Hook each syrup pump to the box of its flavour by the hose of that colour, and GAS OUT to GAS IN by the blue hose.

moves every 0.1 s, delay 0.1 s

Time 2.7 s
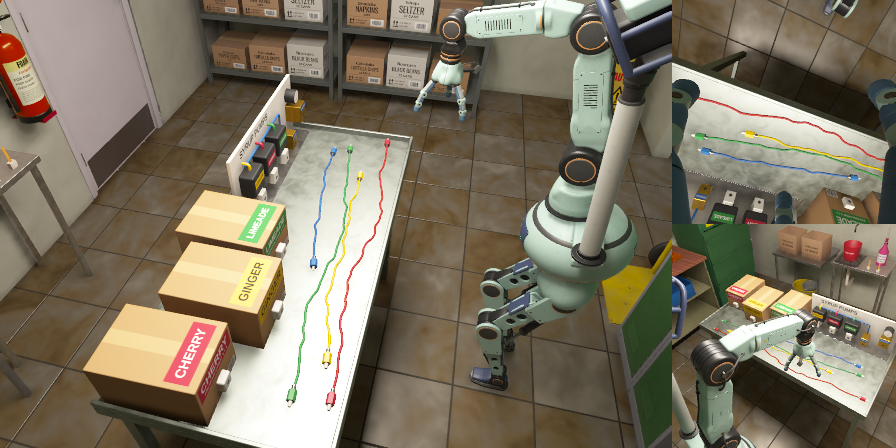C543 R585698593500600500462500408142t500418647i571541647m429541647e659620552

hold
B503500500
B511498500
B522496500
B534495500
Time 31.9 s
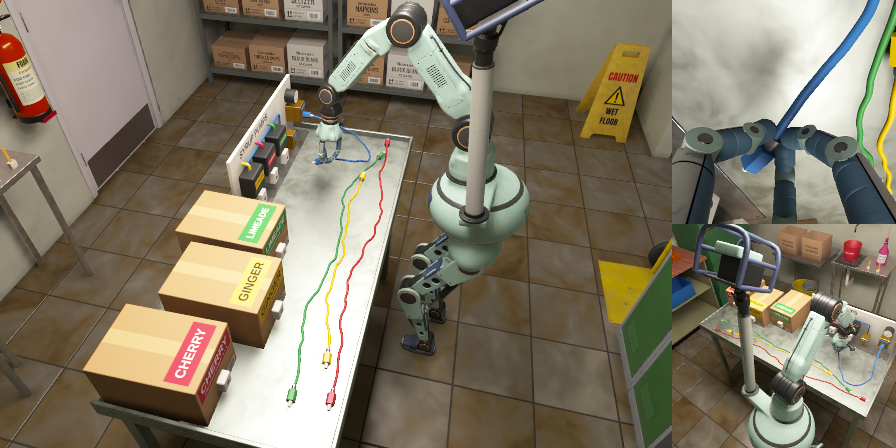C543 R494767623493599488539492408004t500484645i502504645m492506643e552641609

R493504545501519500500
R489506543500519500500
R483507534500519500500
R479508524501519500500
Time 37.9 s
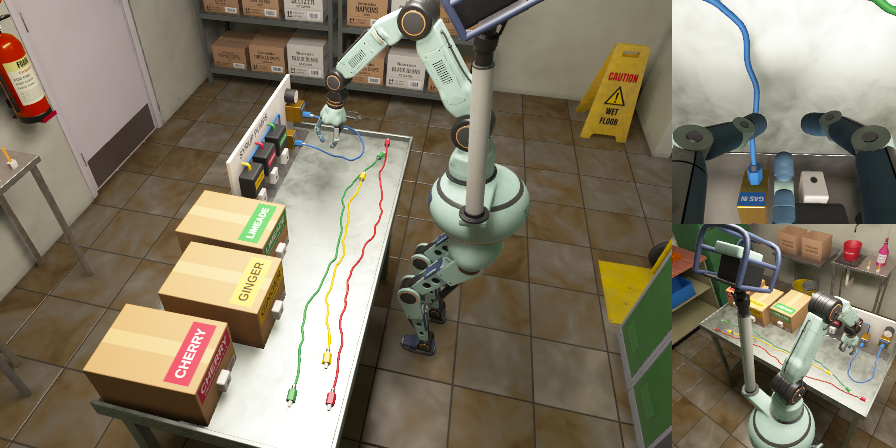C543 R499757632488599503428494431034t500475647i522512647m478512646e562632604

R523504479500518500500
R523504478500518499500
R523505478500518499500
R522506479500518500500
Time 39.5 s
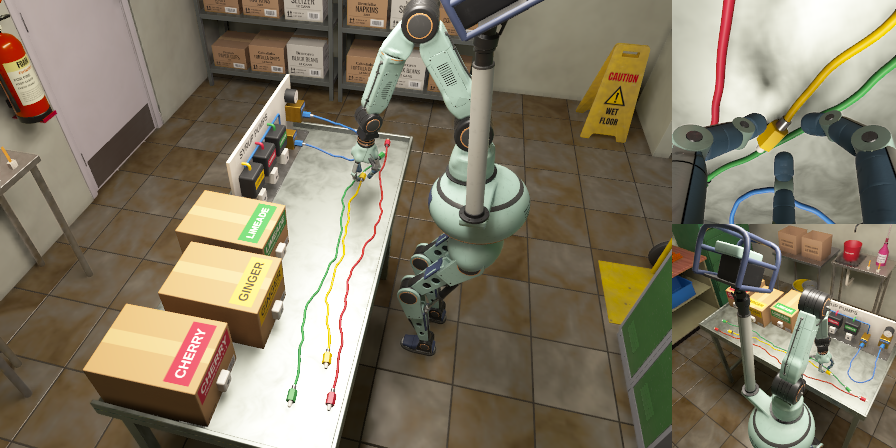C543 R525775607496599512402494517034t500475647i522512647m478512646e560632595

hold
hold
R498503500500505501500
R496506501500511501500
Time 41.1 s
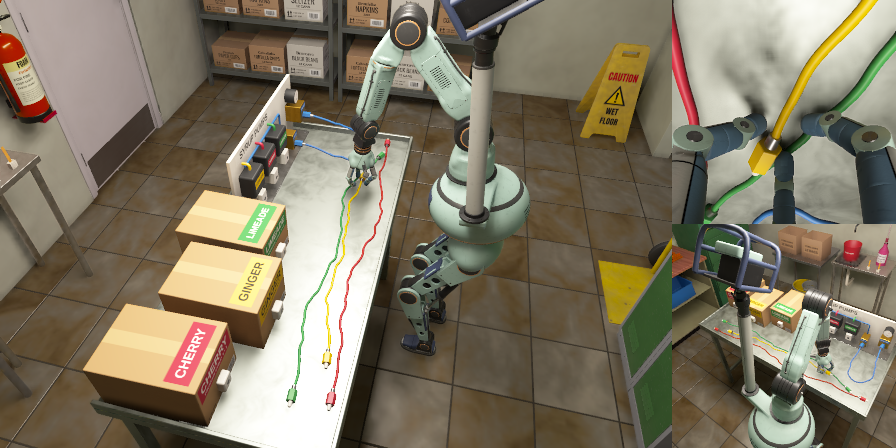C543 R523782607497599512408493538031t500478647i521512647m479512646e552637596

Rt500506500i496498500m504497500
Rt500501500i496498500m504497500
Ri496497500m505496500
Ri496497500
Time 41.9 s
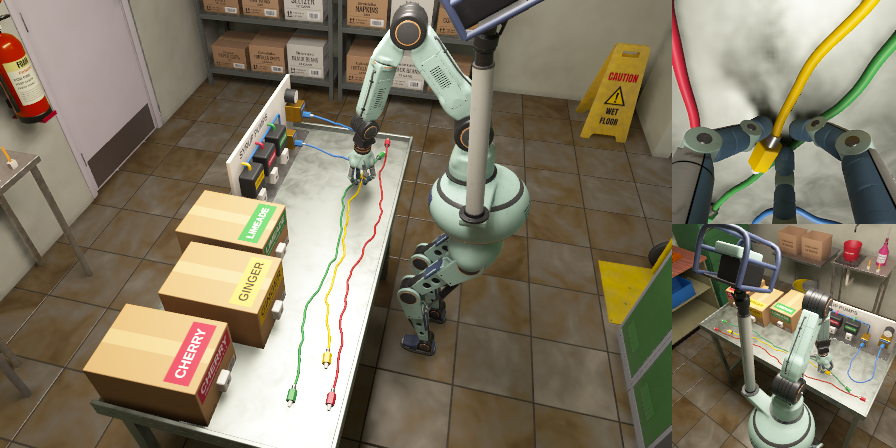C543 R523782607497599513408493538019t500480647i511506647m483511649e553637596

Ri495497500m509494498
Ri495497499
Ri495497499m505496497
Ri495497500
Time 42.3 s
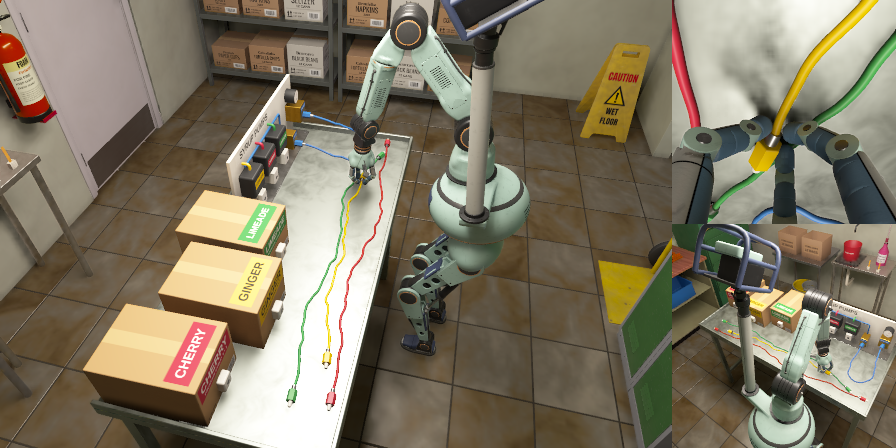C543 R523781607497599513408492538015t500480648i505503647m484510650e553637596

Rt500507497i494497496m512492494
Rt500519491i481489485m527484484
Rt500529483i470483470m537478471
Rt500530481i469480467m535479468
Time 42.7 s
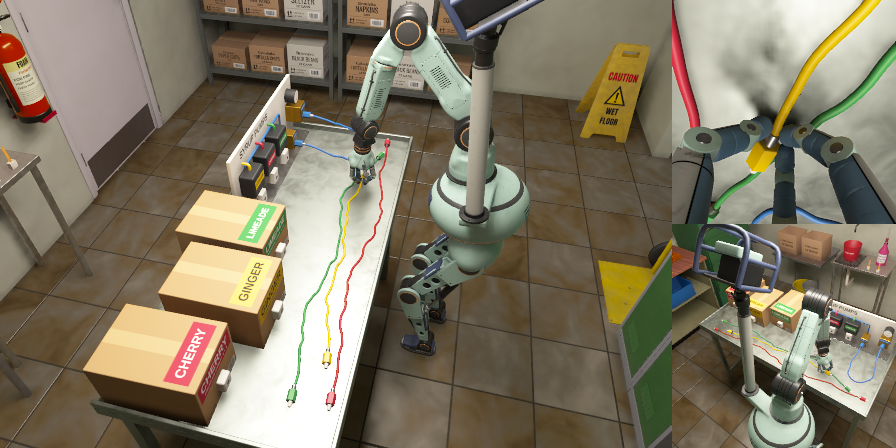C543 R523782607497599512408493538005t500482646i501503646m491505646e552637596

Rt500524486i474483475m528484477
Rt500521489i477485480m524486482
hold
hold
R500494500
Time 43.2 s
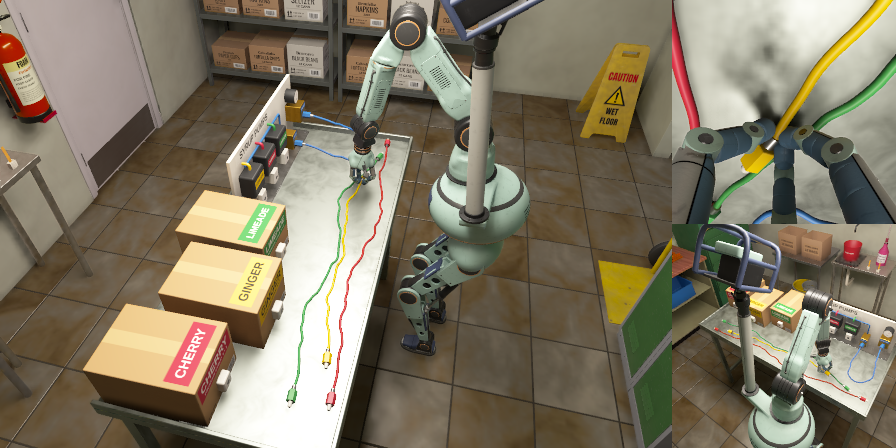C543 R523782607497599512408493538004t500483646i501503645m492505645e552637596

R500487500500499500500
R500481499500495500500
R499477498500491500500
R494474495500486500500
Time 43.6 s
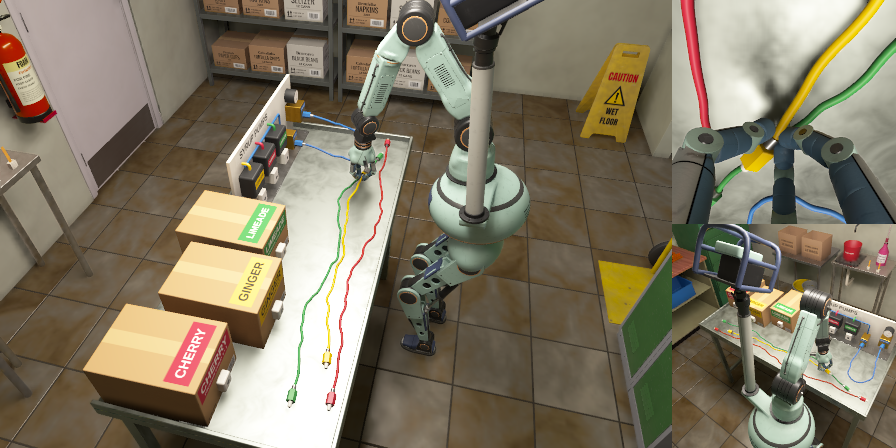C543 R523774607496599512405493531004t500483646i501503645m492505646e559632595

R489476490500483500500
R483482485500482500500
R479489482500482500500
R477494480500482500500
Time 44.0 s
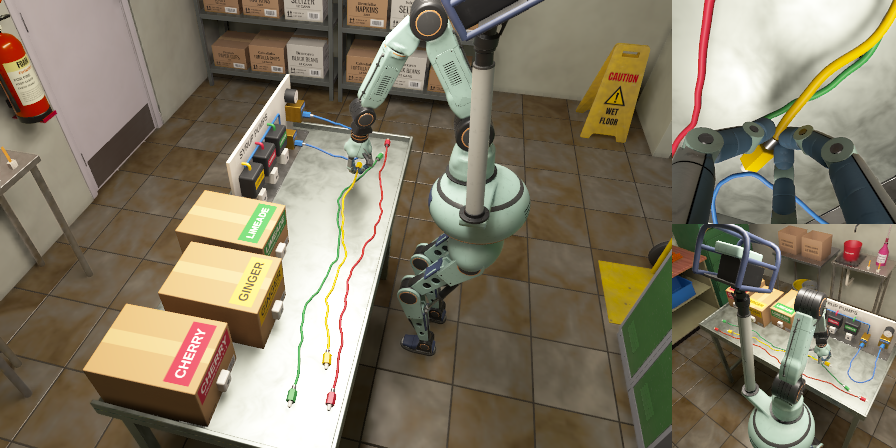C543 R516766601493599511400493505004t500483646i501503645m492505646e564629592

R478497480500482500500
R478498480500482500500
R477499480500482500500
R477500479500482500500
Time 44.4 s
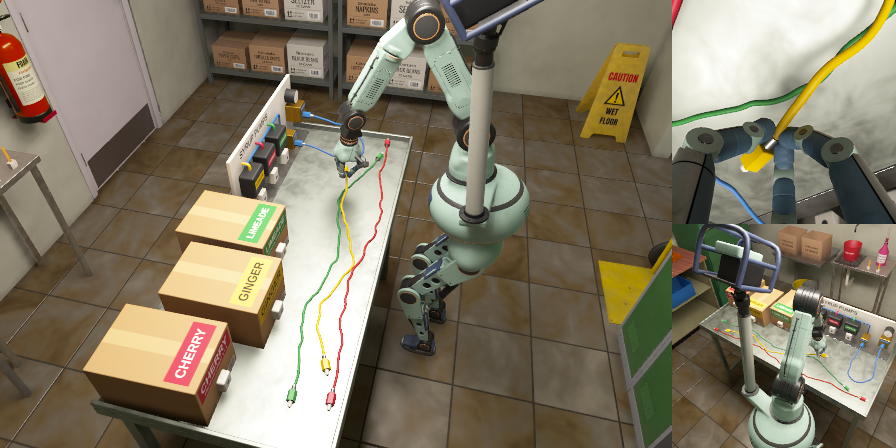C543 R506765592491599509403493478004t500483646i501503645m492505646e560631589

R477501479499482500500
R477501480499481500500
R477502480500481501500
R477502480500482501500
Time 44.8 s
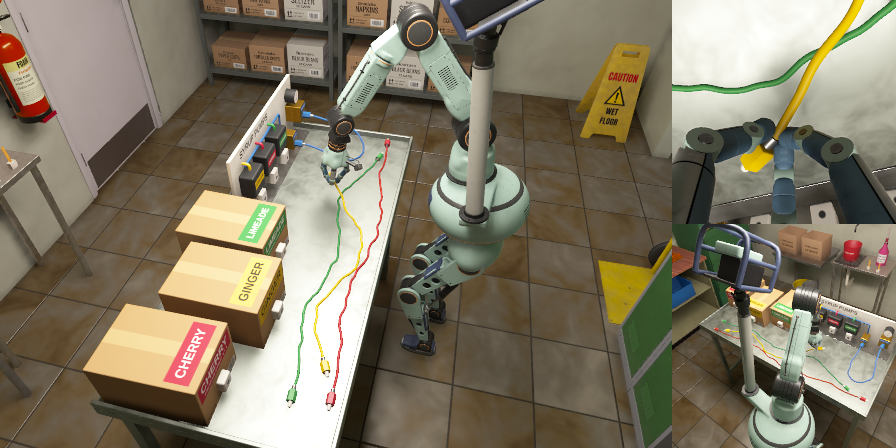C543 R496766583489599506413493451004t500483646i501503645m492505646e555634586

R477502480500482500500
R476503480500482500500
R476503481499482501500
R476502481499482501500
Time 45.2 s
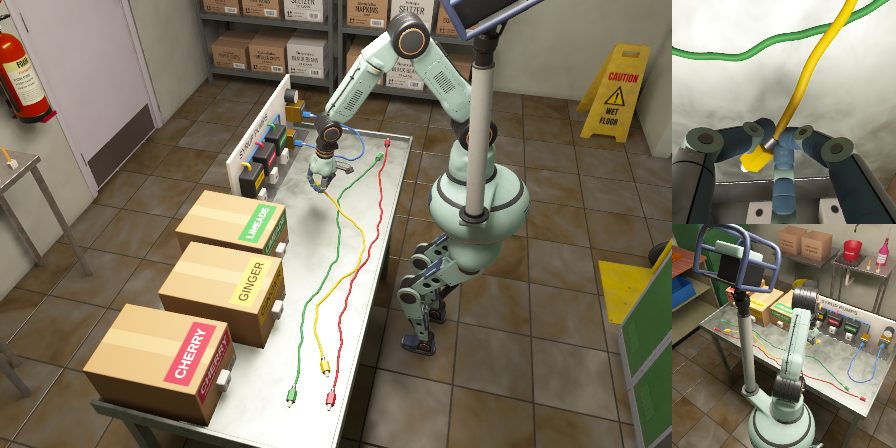C543 R486767574488599503429493430004t500483646i501503645m492505646e549639583

R476502481500482500500
R475503483500482500500
R474504484500482501500
R473505487500482501500
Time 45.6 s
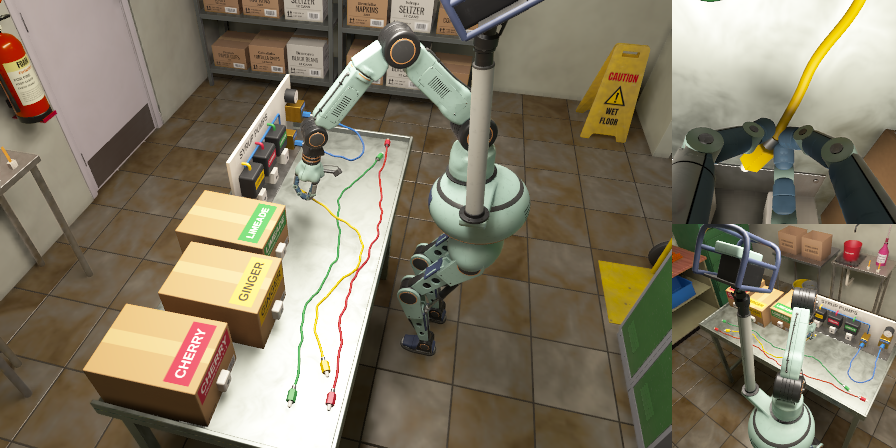C543 R474768567487599499451493413004t500483646i501503645m492505646e543645579

R472505490500482500500
R474506496499481500500
R478506501499482501500
R483505503500486501500
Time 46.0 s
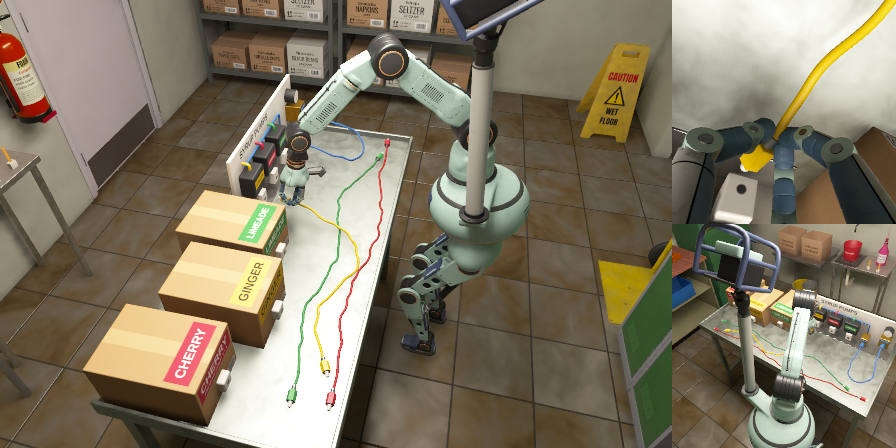C543 R463771564488599495477492403004t500483646i501503645m492505646e536652579

R488503503500490500500
R494502502500494500500
hold
hold
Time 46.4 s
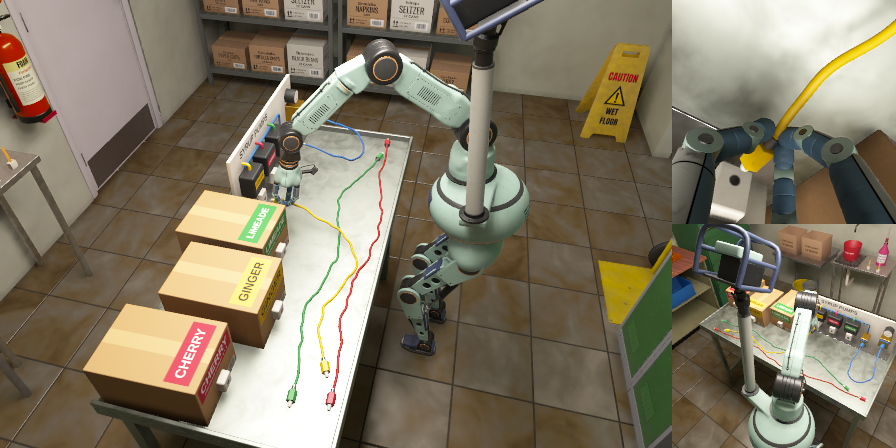C543 R460772565489599494487493401004t500483646i501503645m492505646e534655579

hold
R496500501
R491499502500499500500
R490499502500498501500
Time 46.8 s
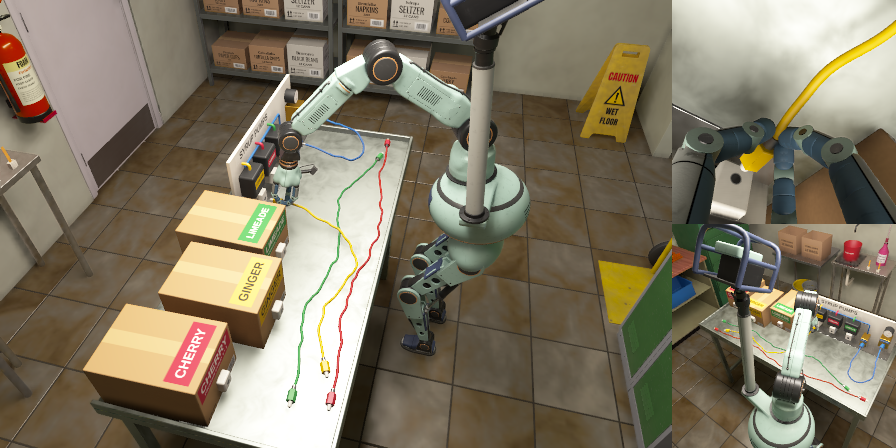C543 R458771566489599494487493401004t500483646i501503645m492505646e533656580

R491500502
R492500502
R492500502
R492500502
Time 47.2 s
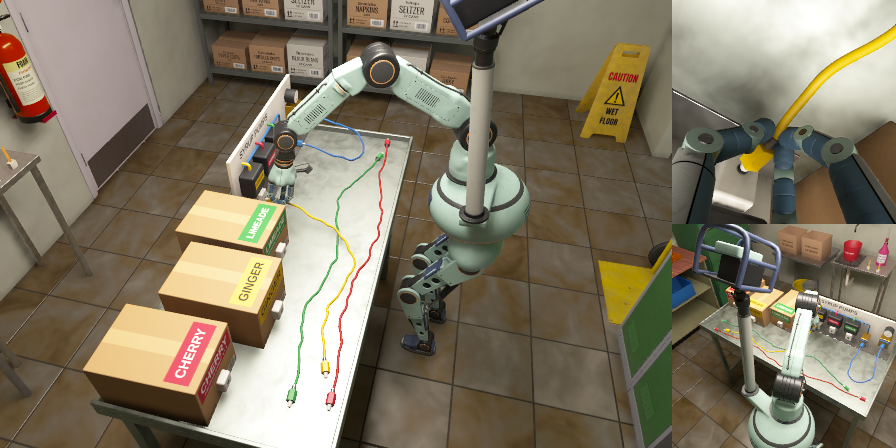C543 R455771566488599494488492401004t500483646i501503645m492505646e531658580

R492500503
R490499503t500524486i474483475m527484477
R488500503t500526484i472482471m530482473
R488500503t500529481i469480467m533481469
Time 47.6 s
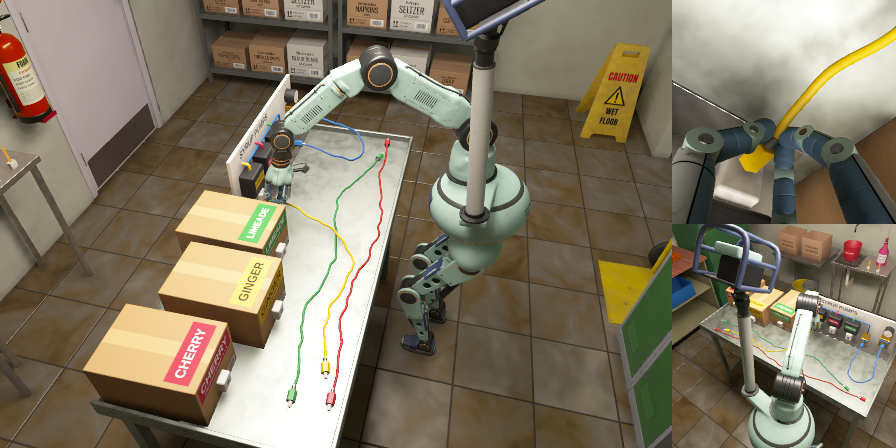C543 R453772567489599494488492401004t500483646i502503645m492505645e530660580

R488499504t500529482m532481470
hold
hold
hold
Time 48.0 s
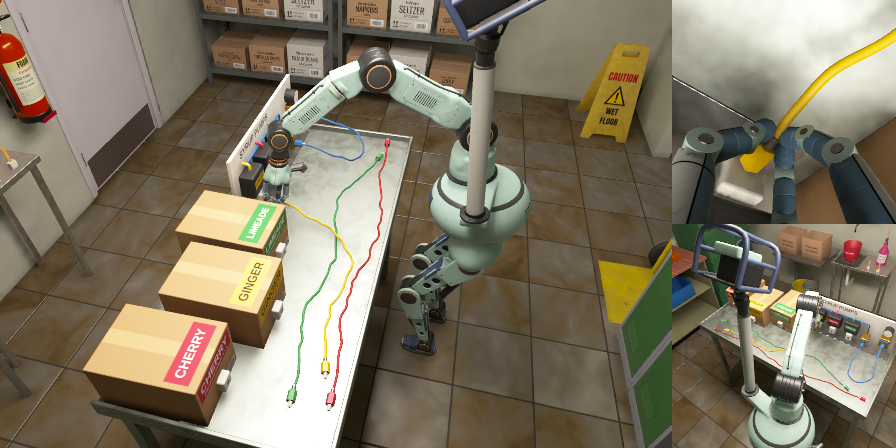C543 R452771567489599494488493401003t500483646i502503645m492505645e529661580

R496500501
R500500500
R501500500
R501500500
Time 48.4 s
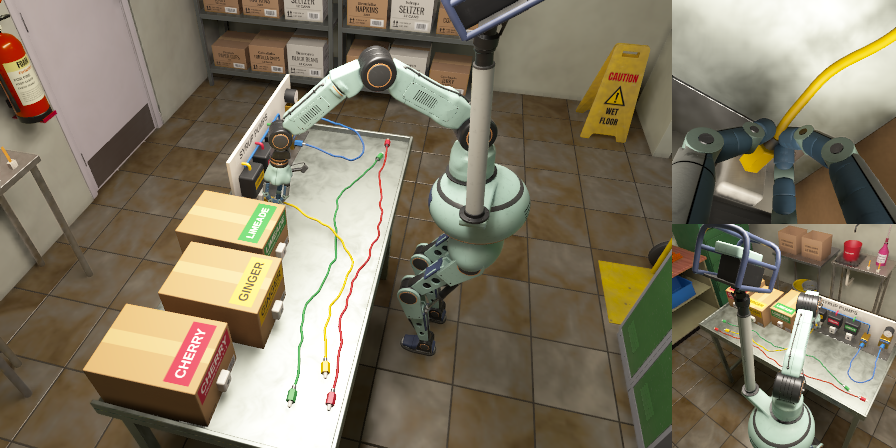C543 R452771567488599494488492401003t500483646i501503645m492505645e530660580

hold
Rt500524486i474483475m527484477
Rt500521489i477485480m524486482
hold
Rt500520489i478486480
R500500500t500514493i487491488m516491488
Rt500500498i507502498m499501497
Rt500491500i520510501m486508500
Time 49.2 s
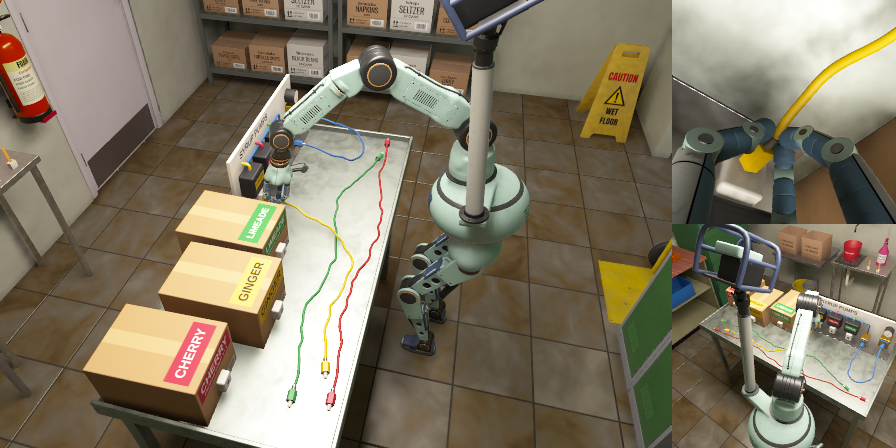C543 R452771567488599494488492401005t500483646i502503645m491505646e530660580

Rt500489501i523511502m485508502
Rt500490502i520510503
Rt500496501i508504501m494503501
R499500500t500499500
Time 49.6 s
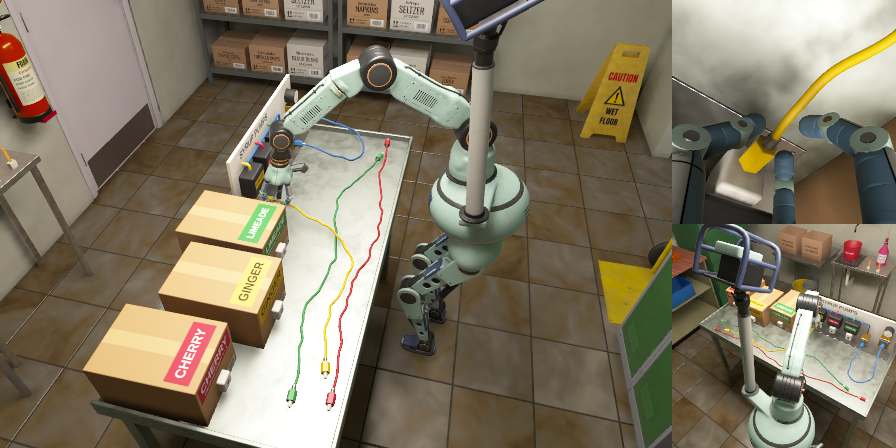C543 R452771567488599494488492401039t500472647i524514646m478513647e530660580

Rt500501500i499499500
R500500500
Rt500501500
R501499500t500501500m501500500
R503494499t500505498i495497498m506497498
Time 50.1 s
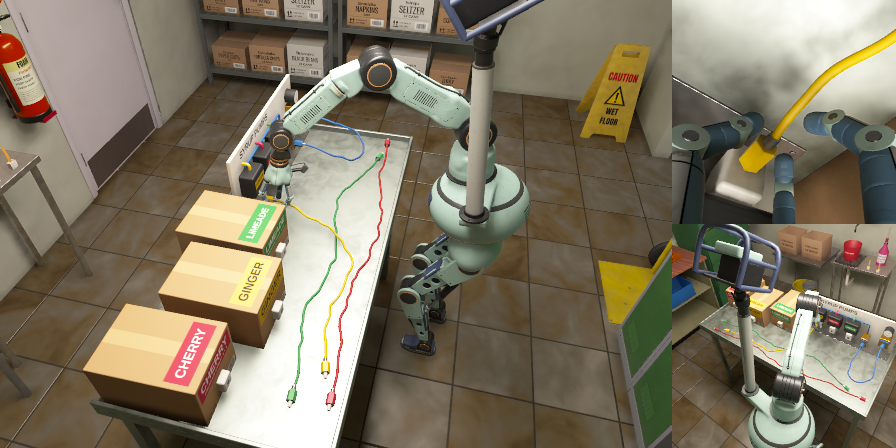C543 R452771567488599494488492401039t500473647i524514647m476514646e530660580

R507487499t500501500i499500500m501500500
R513479499500504499500t500505498i494497498m505497498
R521474502500508499500t500499501i501500501m499500501
R530474512500512500500
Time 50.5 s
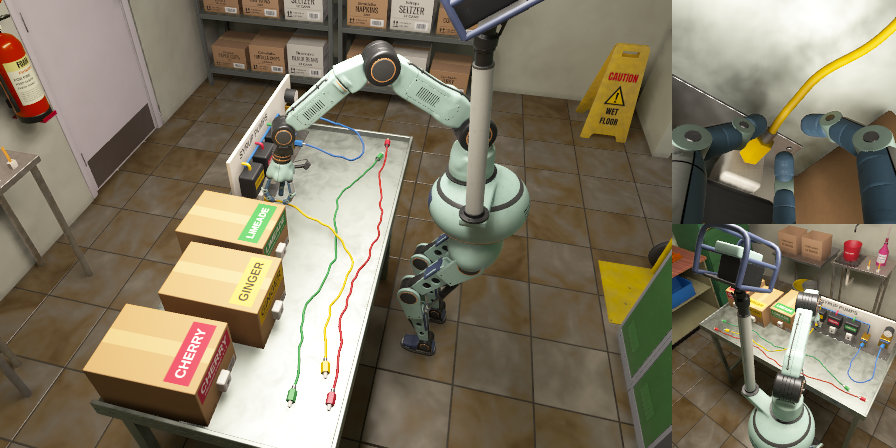C543 R456765567488599494484493402030t500477645i520512645m480512645e536652580

R537480523500515500500
R540487532500516499500
R540493536500516499500
R539497537501516499500
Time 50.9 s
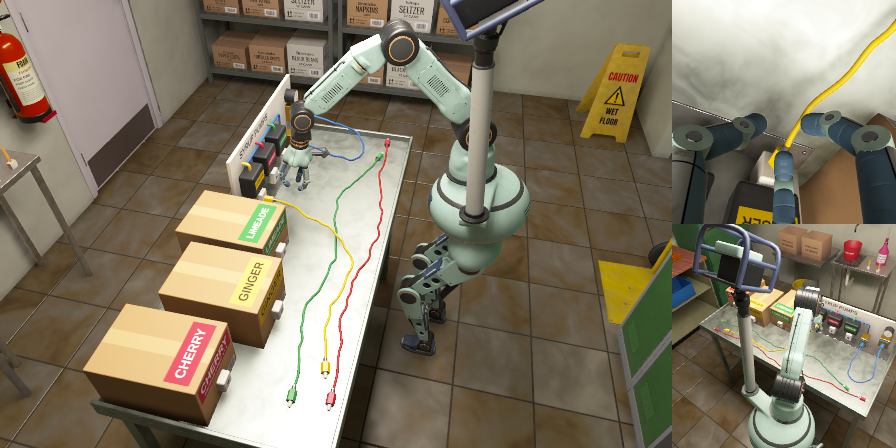C543 R472757578487599497463492407034t500475647i522512647m479512646e549639586

R539499538501516499500
R538500538500515499500
R538500538500515499500
R537501538500516499500
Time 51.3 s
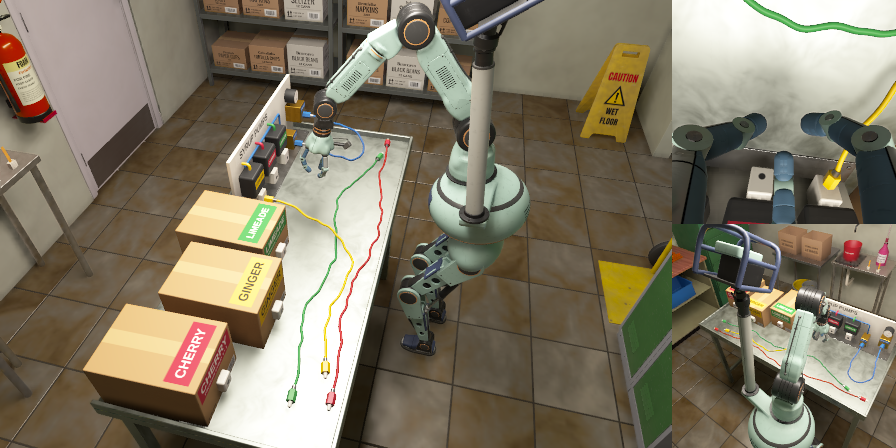C543 R489757594487599500443492418034t500475647i522512647m479512646e559632592

R537502539500516499500
R537503539501516499500
R537503538501516499500
R537503539500516499500
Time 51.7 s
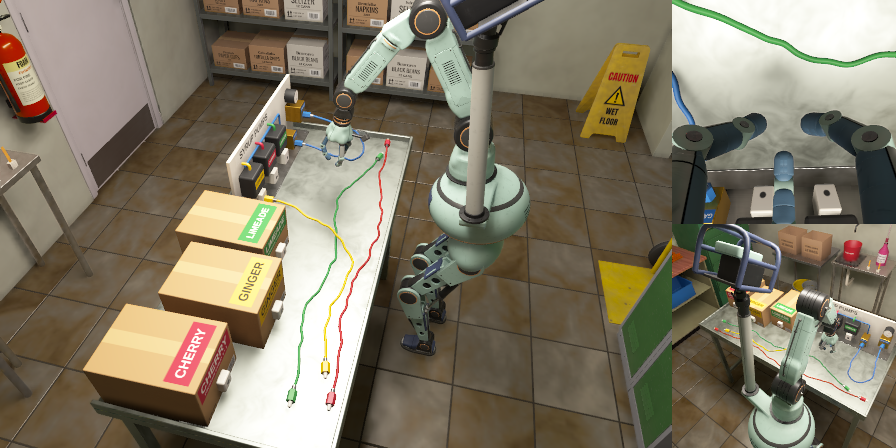C543 R506758611488599503424493435034t500475647i522512647m479512646e568628597

R536503539500515499500
R537504539501515499500
R536504538501516500500
R536504539501516500500
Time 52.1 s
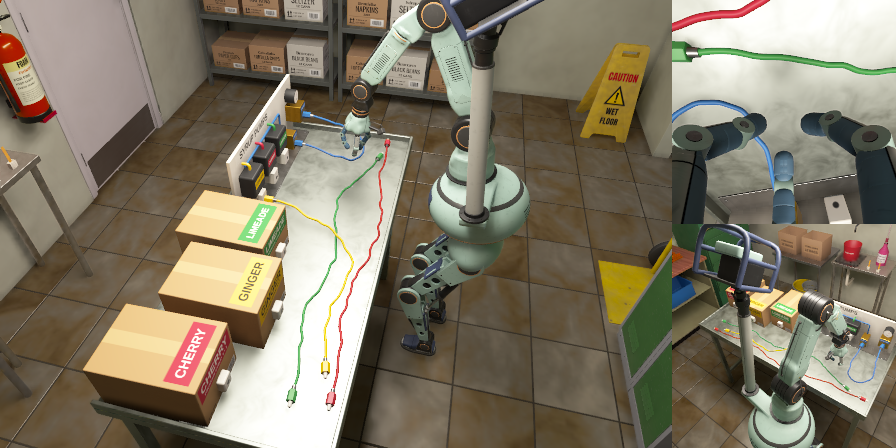C543 R522759628489599505411493454034t500475647i522512647m479512646e574626601

R536505539501515499500
R536506539500515499500
R536507539500516499500
R536510539501516499500
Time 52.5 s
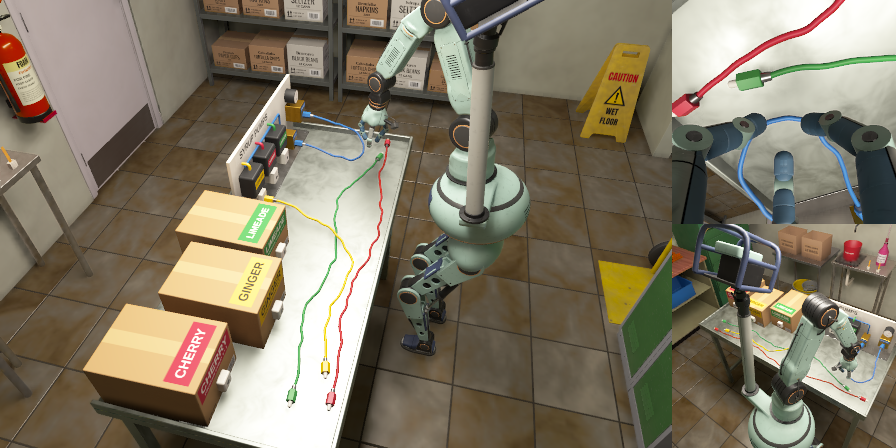C543 R538761645491599507403493477034t500475647i522512647m479512646e577626608

R534513537501516499500
R527520530500516499500
R520525522500515499500
R510524511501512499500
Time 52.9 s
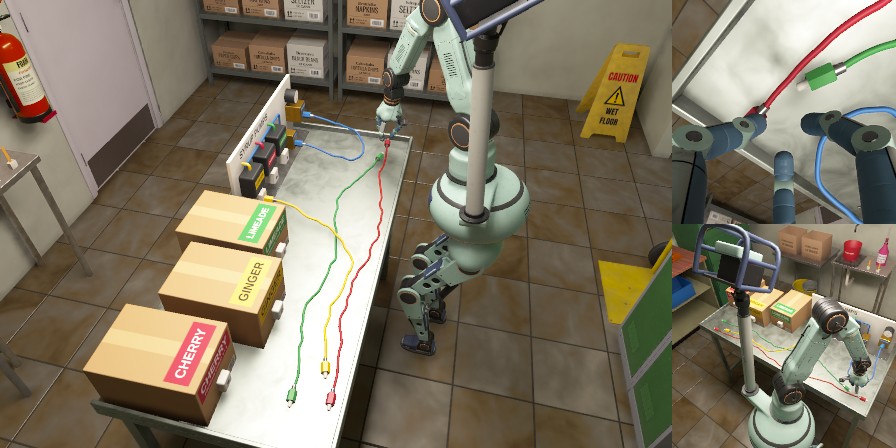C543 R551768659493599509400493501034t500475647i522512647m479512646e576630618

R503520503501509500500
R500511499
R500504499
hold
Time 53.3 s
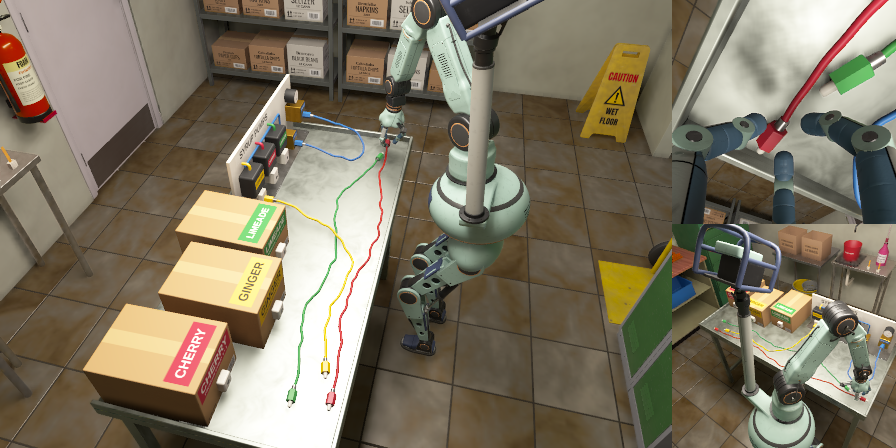C543 R553775660495599510401493511034t500475647i522512647m479512646e573634622

hold
R495506502500500499500
R491512503501499499500
R493514502
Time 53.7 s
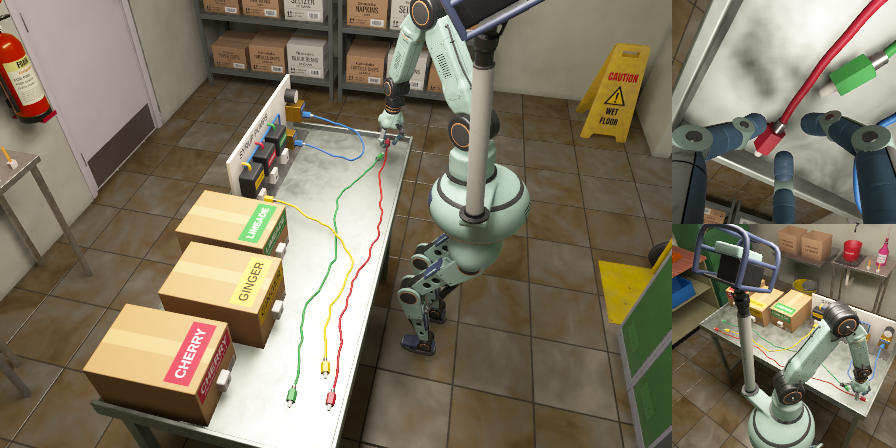C543 R551778661495599511401494511034t500475647i522512647m479512646e570636624

R497513501
R500510500
R500506500
hold
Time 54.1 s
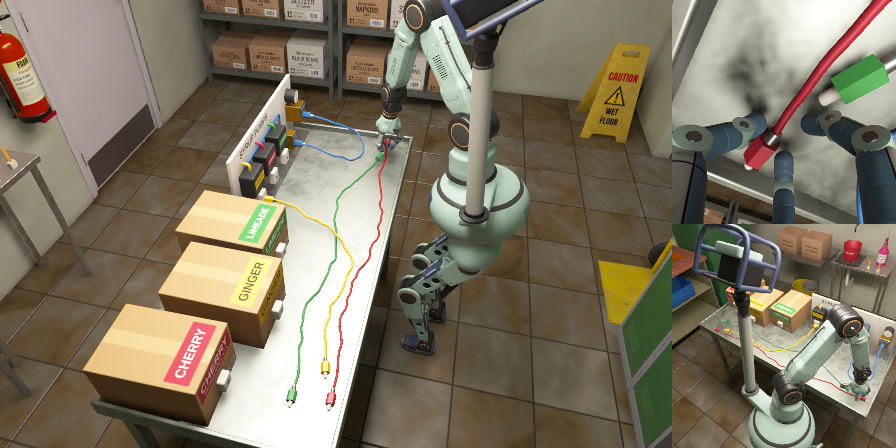C543 R551782661495599511401494510034t500475647i522512647m479512646e568639627

hold
Rt500505500i496498500m504498500
hold
Rt500506500i495498500m504498500
Rt500506500i495498500m504498500
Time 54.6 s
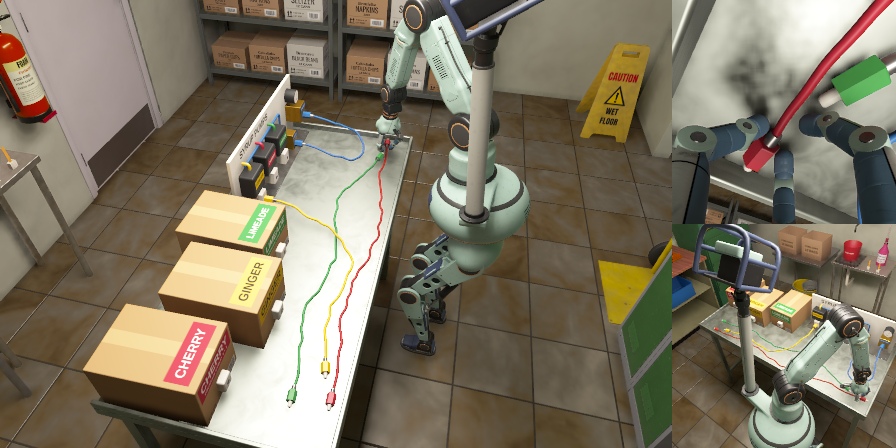C543 R551782661495599511401494510027t500479647i519511647m482511647e568639627

Rt500506500i496498500m504498500
Rt500500499i496497500m500499500
Ri496497500m500499499
Ri495497500
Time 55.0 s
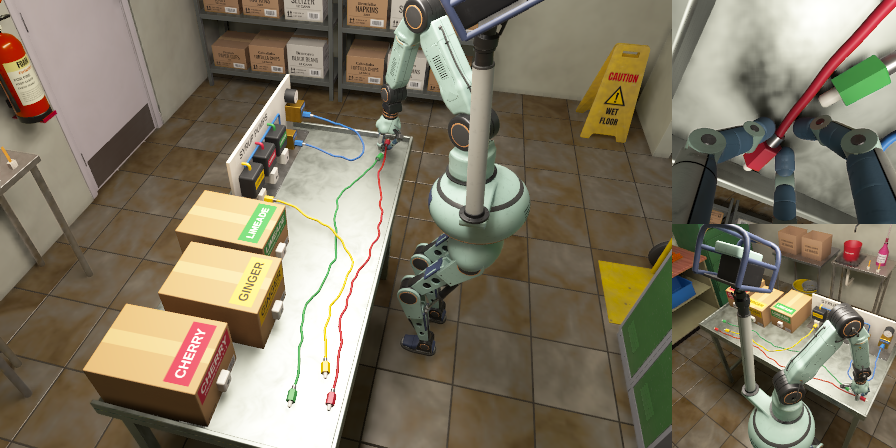C543 R551782661495599511401494510021t500482647i514508647m483511647e568639627

Ri495497500
Ri495497500
Ri495497500
Ri495497499
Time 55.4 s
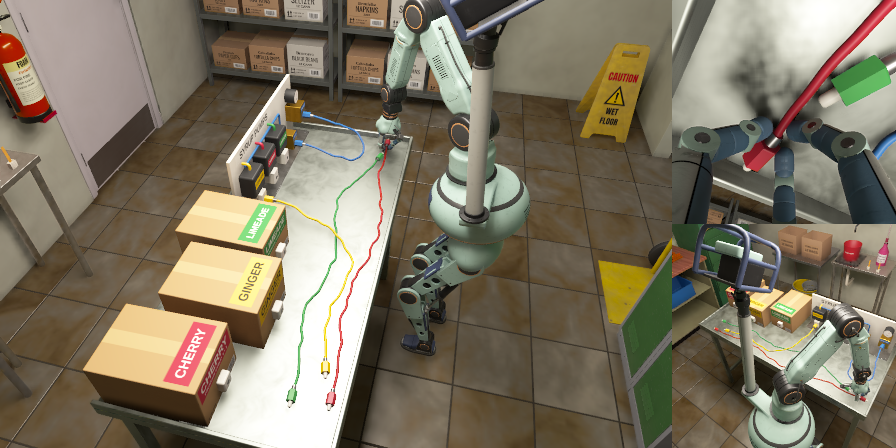C543 R551782661495599511401494510017t500480646i509505647m483510647e568639627

Ri494497499
Rt500500501i494497499
Ri494497499
Rt500506498i492495495m507496497
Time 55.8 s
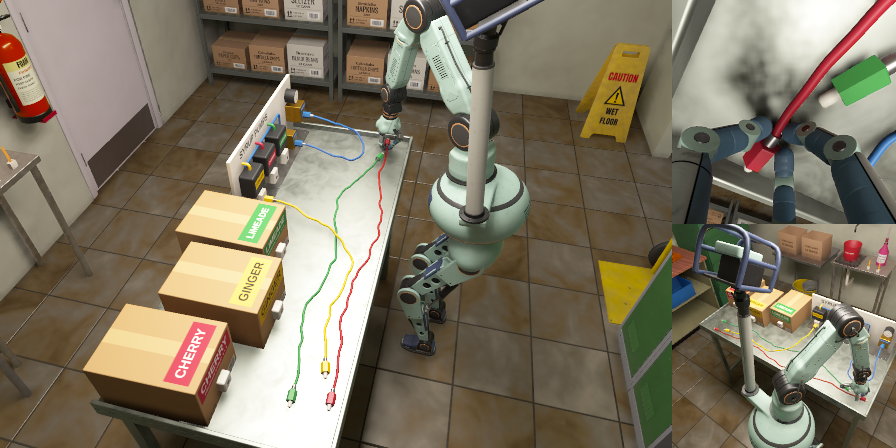C543 R551782661495599511401494510015t500479647i505503648m483510647e568639627

Rt500517492i480488484m520488489
Rt500526485i470482472m529483479
Rt500522488i475484477m521488486
Rm518490488
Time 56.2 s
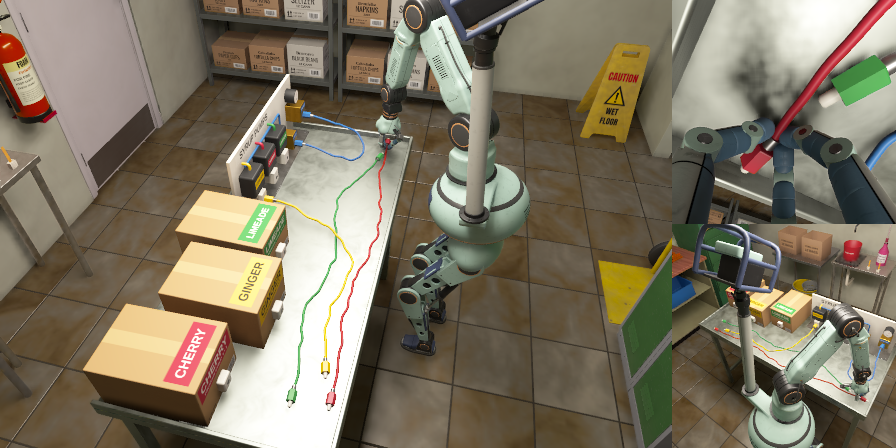C543 R551782661495599511401494510004t500483646i502502646m492504642e568639627

hold
hold
R500491500
R499480499500499500500
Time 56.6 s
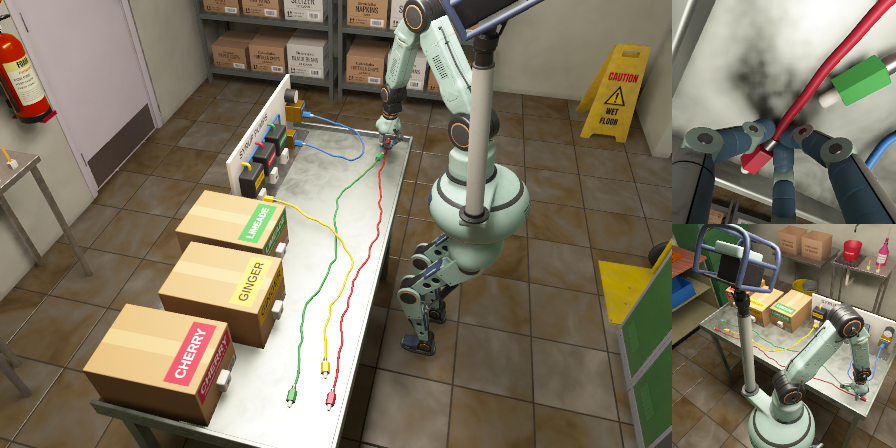C543 R551782661495599511401494510004t500483646i502503646m492504642e569638626

R496471495500495499500
R491468490500490499500
R480473481500486500500
R472482472499484500500t500522488i473483476m519489486
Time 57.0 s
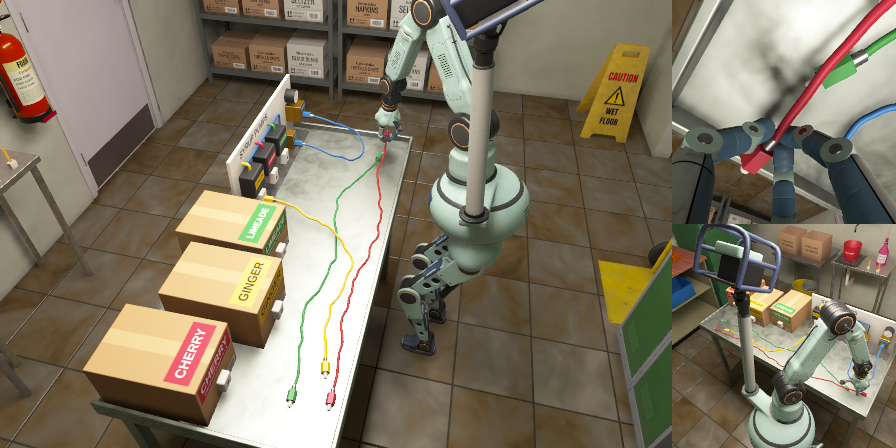C543 R547769658495599511400495500004t500483646i502503646m492504642e574630616

R467490467499482500500t500521489i475484478m517490488
R466495466500482500500t500524486i472482473m521488484
R466498465500482500500t500526484i469481469m523487481
R466499466499482501500t500529482i467479465m526485478
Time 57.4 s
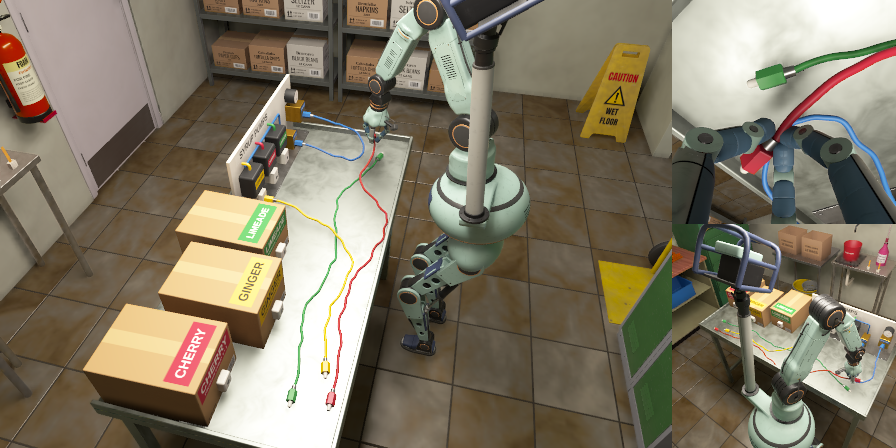C543 R533765644493599510404495474003t500483646i502503646m493504642e571629608

R466500465499481501500
R466501465500482501500
R465501465500482501500t500526484i469480469m523487481
R466502466499482500500t500527483i468480467m524486480
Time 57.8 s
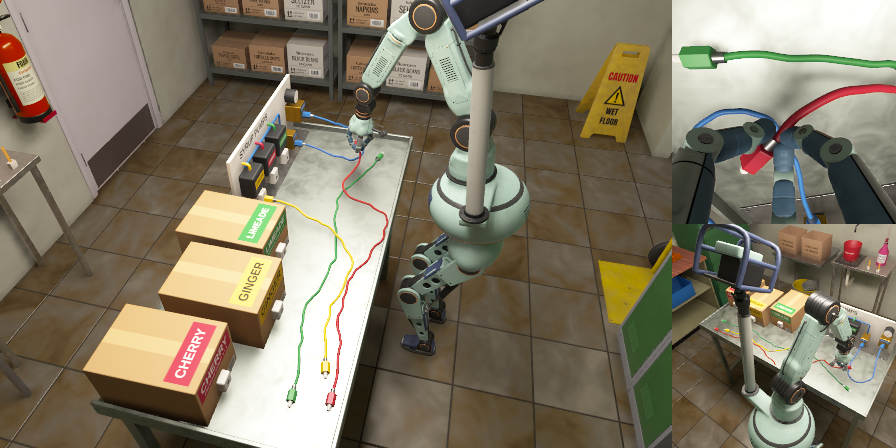C543 R518765629490599507415495448003t500483646i502503646m493504642e565630603

R466502466499481500500t500528482i467479465m525485478
R466502466499482501500t500526484i469481469m523487481
R465502466500482501500t500528482i467479465m525486478
R465503467500482500500t500526484i469481469m523487481
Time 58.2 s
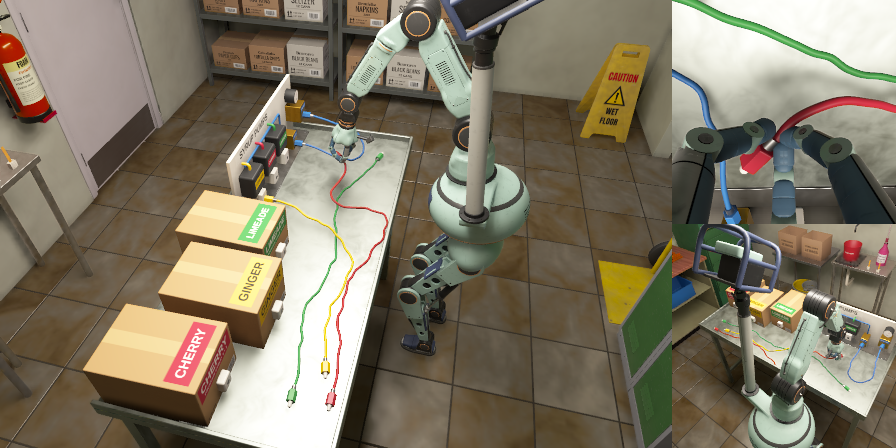C543 R503766614488599504432495427003t500483646i502503646m493504642e558634598

R464503467499482500500t500521488i474484477m517490487
R463503468499482501500t500523487i472482474m520489485
R463504470499482501500t500522488i473483476m519489487
R462505473500481501500t500525485i470481471m522488483
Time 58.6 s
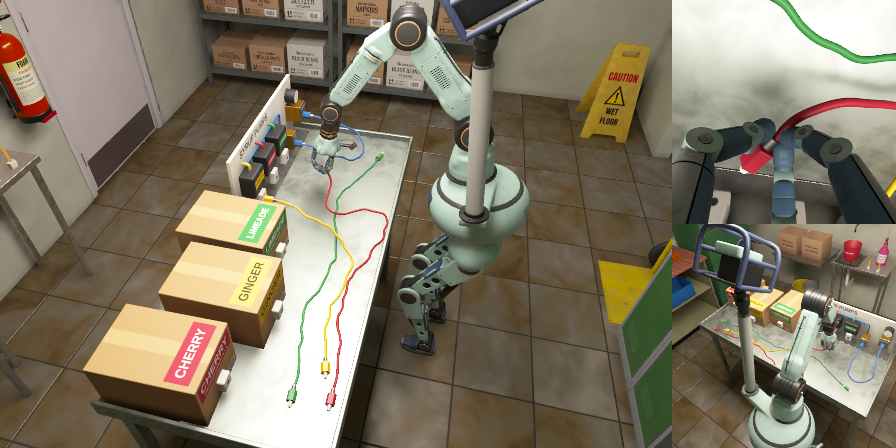C543 R487768600488599500455495411003t500483646i502503646m493504642e549640594

R463506482500481501500t500527483i468480467m524486479
R466507491499483500500t500525486i470481472m522488483
R474507499499486500500t500527483i468480467m524486480
R482505502500490501500t500529482i467479465m526485478
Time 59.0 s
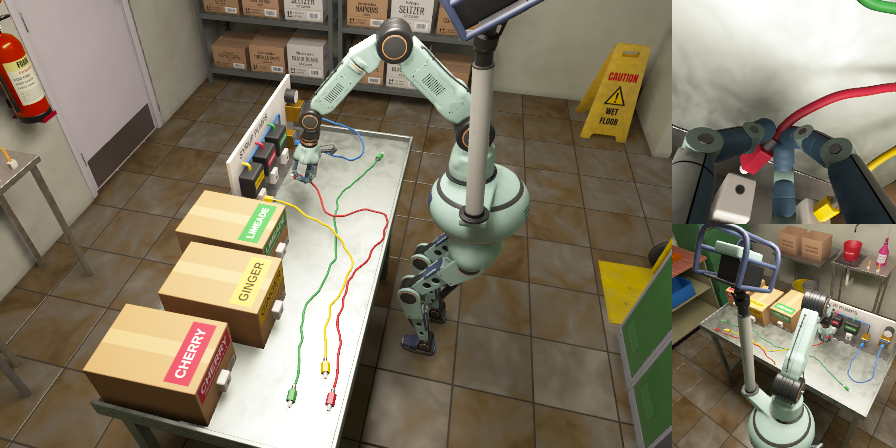C543 R471770593489599497480494402003t500483646i502503646m493504642e540648592

R491502502500495501500t500527484i469480469m523487481
R498501501t500521489i474484478m517490488
hold
hold
